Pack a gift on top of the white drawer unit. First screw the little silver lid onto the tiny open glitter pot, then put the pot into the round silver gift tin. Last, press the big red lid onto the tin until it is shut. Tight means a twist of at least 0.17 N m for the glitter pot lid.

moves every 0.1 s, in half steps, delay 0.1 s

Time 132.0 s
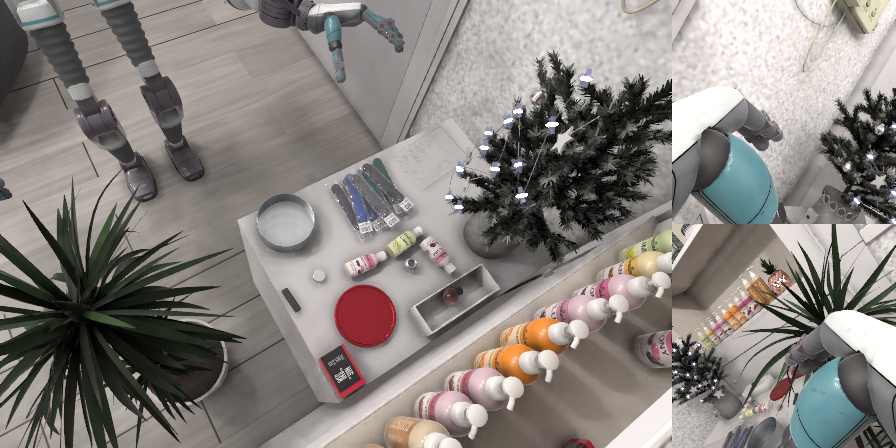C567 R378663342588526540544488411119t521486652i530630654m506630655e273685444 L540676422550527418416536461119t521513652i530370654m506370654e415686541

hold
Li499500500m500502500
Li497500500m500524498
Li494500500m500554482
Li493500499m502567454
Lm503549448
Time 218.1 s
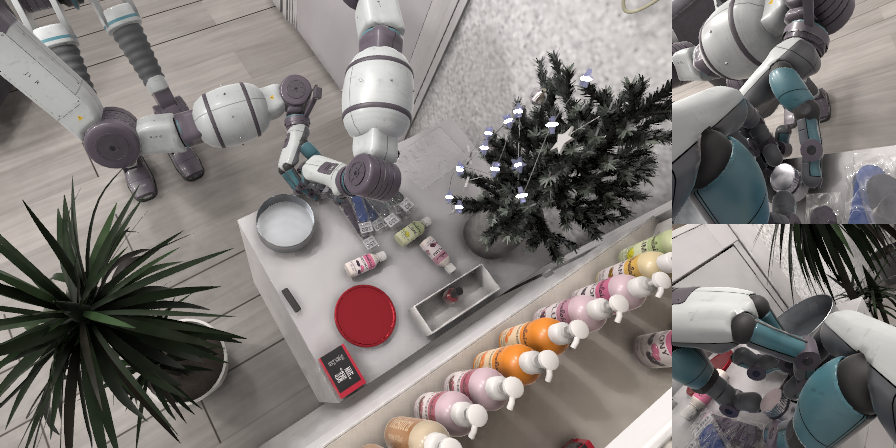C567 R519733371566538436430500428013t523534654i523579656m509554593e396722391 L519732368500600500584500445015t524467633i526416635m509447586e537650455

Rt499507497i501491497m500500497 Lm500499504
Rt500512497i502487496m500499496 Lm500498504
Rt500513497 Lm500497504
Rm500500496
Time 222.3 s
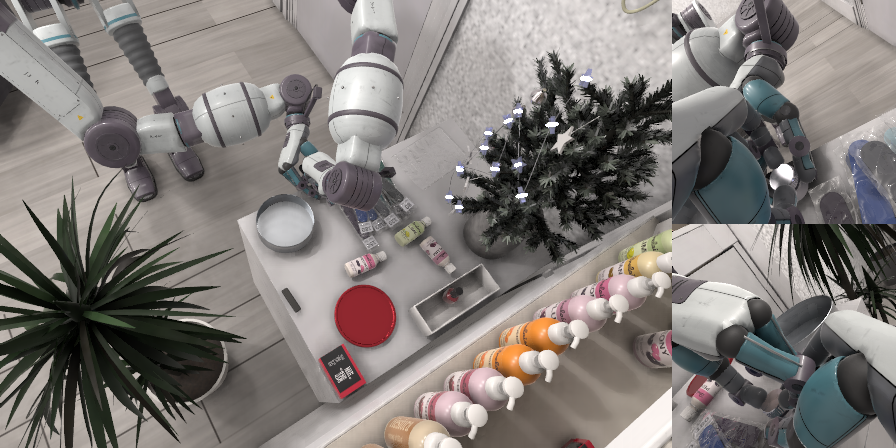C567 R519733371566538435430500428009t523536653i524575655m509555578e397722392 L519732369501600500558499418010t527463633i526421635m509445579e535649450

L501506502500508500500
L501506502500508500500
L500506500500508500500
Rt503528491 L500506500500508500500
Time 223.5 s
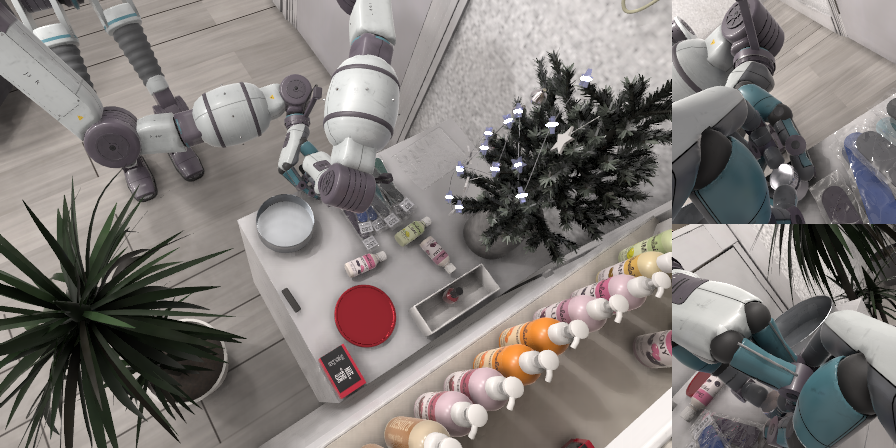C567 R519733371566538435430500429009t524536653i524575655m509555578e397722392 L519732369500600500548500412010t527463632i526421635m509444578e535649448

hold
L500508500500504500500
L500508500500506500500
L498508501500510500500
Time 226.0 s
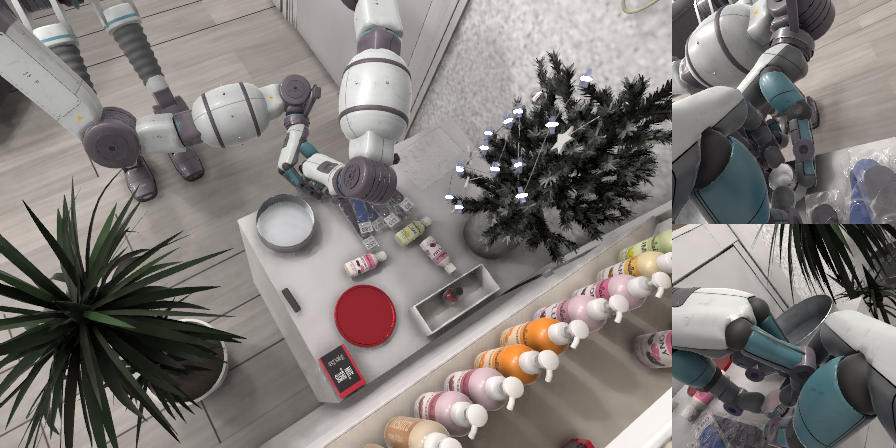C567 R519733371567537436430500428009t524536653i524575655m509555578e396722391 L519732369500600500577500437009t525463633i527421635m509446582e536650454

hold
L500504500499504498500
L500504500499510498500m500498499
L498504501500514500500
L498504501500518500500
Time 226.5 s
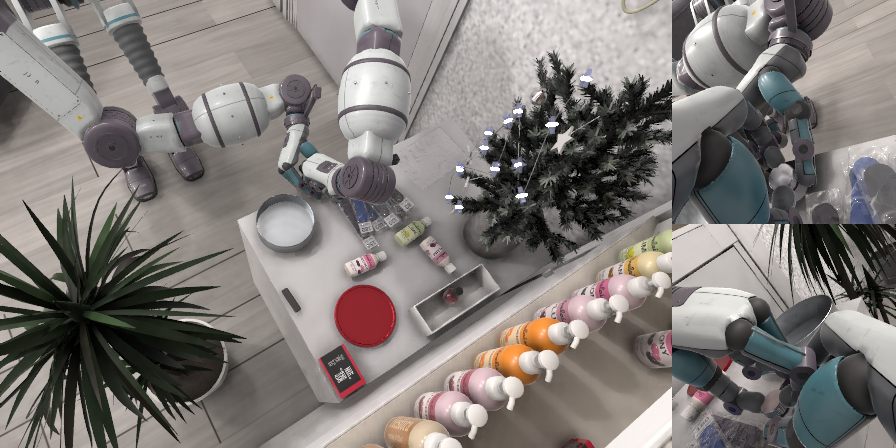C567 R519733371567538436430500428009t524536653i524575655m509555578e396722392 L519732369500600500576500435009t525463633i527421635m509445579e536650453

L498504501500520500500
L498502501500518500500
L500504500500514500500
L501504502500512500500
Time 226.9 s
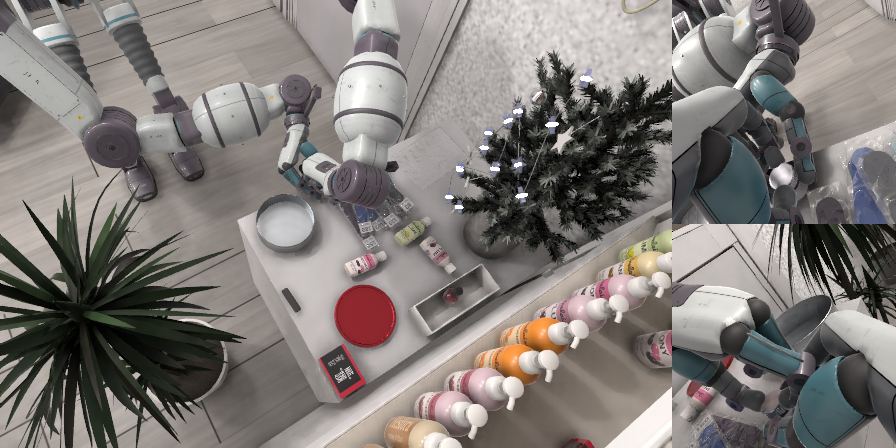C567 R519733371566538435430500428009t524536653i524574655m509555578e396722392 L519732369500600500567500426010t526463633i527421635m509444579e536650451

L501504502499508498500
L500506500499508498500
L498506501500508500500
L500506500500508500500
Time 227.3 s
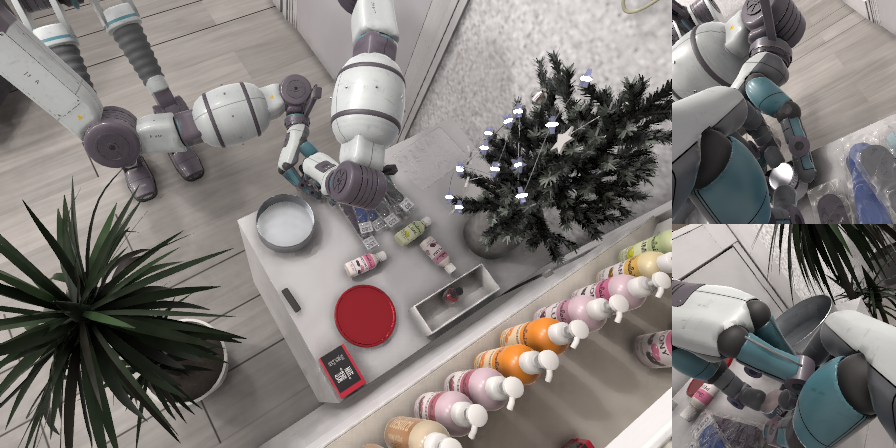C567 R519733371566538435430500428009t524536653i524574654m509555578e397722392 L519733369500600499562500422010t526463632i527421635m509444579e535650450

L501506502500508500500
L501506502500508500500
L501508502500508500500
L501508502499508498500
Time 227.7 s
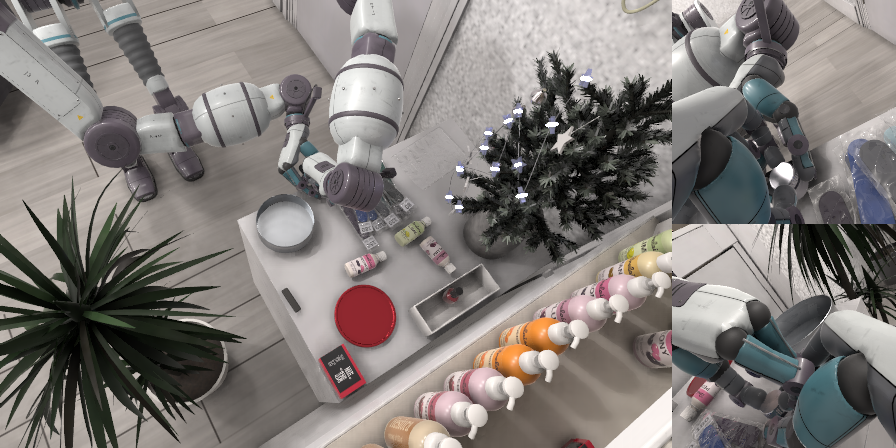C567 R519733371566538435430500428009t524536653i524574654m509555578e397722392 L519733369500600500559500419010t526463632i527421635m509444579e535650449

L501508502499508498500
L501508502500506500500
L501508502500506500500
L501510502500508500500
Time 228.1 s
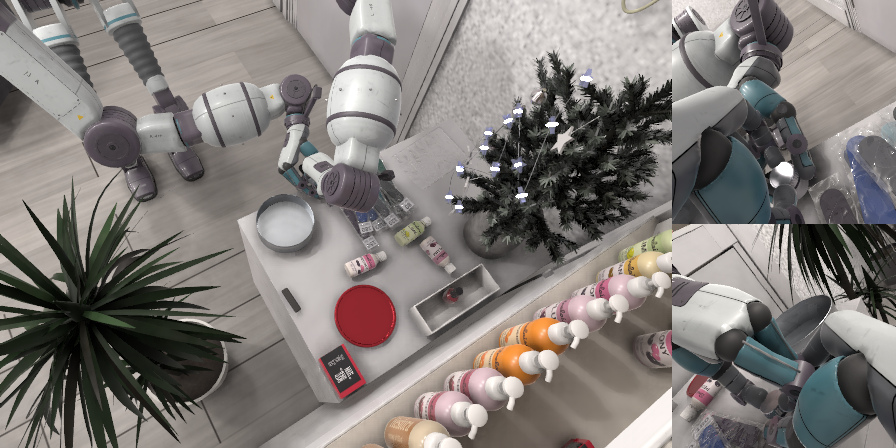C567 R519733371566537435430500429009t524535654i524574654m509555578e397722392 L519733369500600500555500416010t527463632i527421634m509444579e535650449

L501510502500508500500
L501510502500508500500e500494497
L502510503499508498500
L502510503497508500500
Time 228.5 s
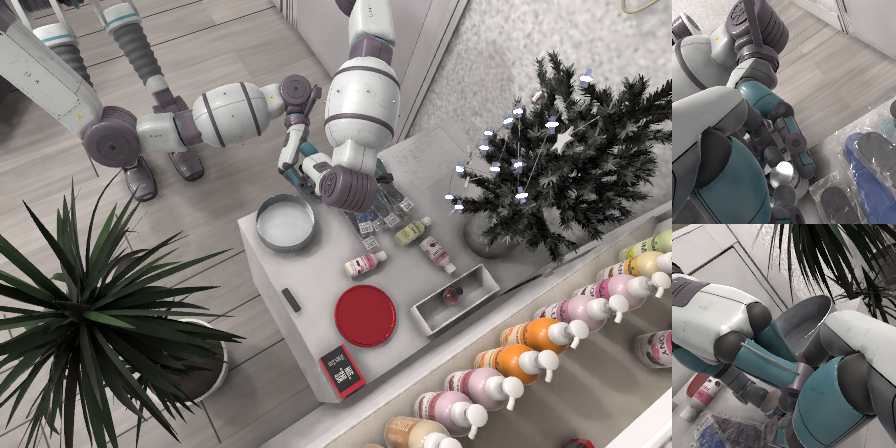C567 R519733371566537435430500429009t524535654i524574654m509555578e397722392 L518733369500600500551500414010t527463632i527421634m509444579e535649448

L502510503498506501500
L504510502500506500500
hold
L501510502500504500500
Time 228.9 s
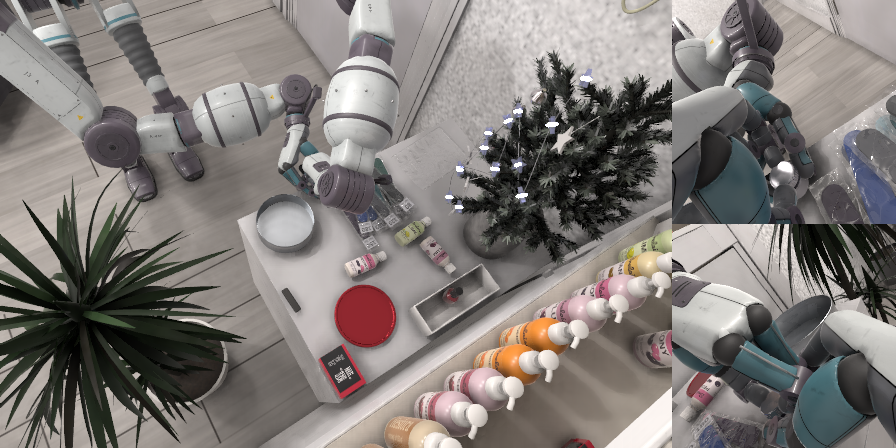C567 R519733371566538435430500429009t524535654i524574654m509555578e397722392 L518733369500600500548500412010t527463632i527421634m509444579e535649448

L502510503498504501500
L502510503498506501500
hold
L503510500500502500500
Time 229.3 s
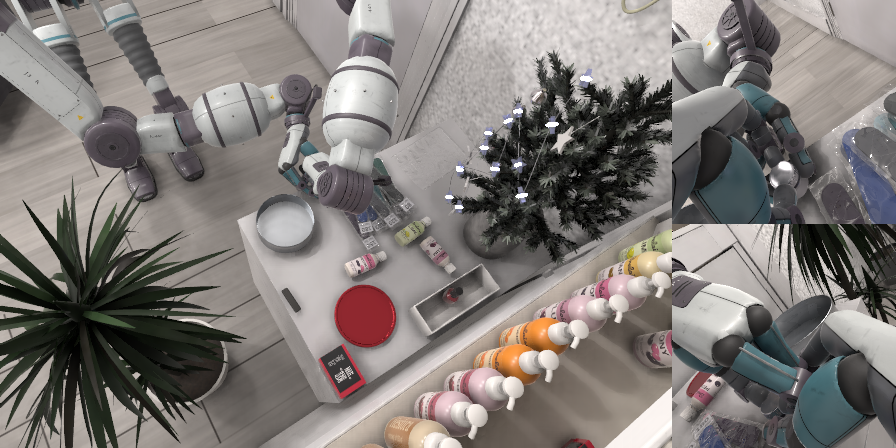C567 R519733371566538435430500429009t524535654i524574654m509555578e397722392 L518733369500600500545500411010t527463632i527421634m509444579e535649448

hold
hold
L502506503
L502504503t500488496i501512496
Lt500496499i500504499
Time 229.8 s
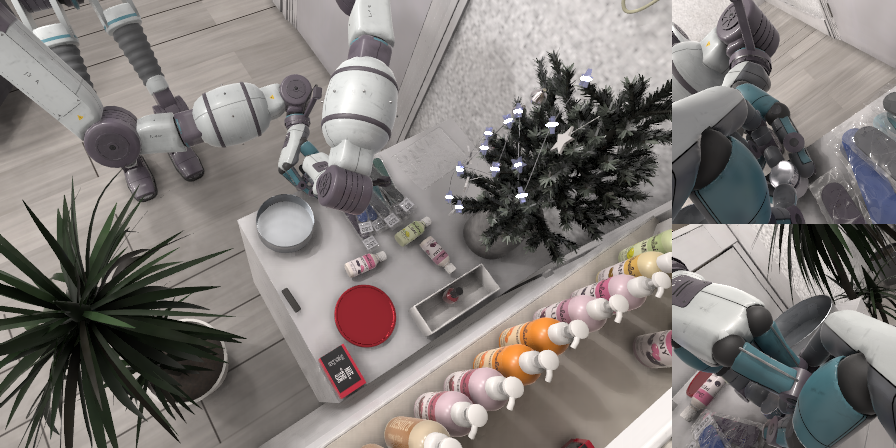C567 R519733371566538435430500429009t524535654i524574654m509555578e397722392 L518733369500600500545500411010t527463632i527421634m509444579e535649448

Lt500500499i501500500
Lt500500499i501500500
Lt500500499i501499500
L500504500t500501500
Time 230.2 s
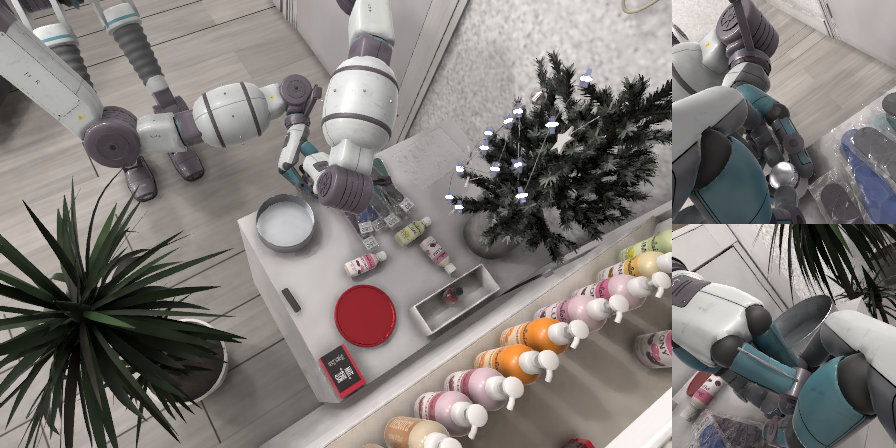C567 R519733371566538435430500428009t524535654i524574654m509555578e397722392 L519733369500600500545500411012t527464632i527420635m509444579e535649448

Lt500502500i500499499
Lt499502500
hold
L500498500i499499500
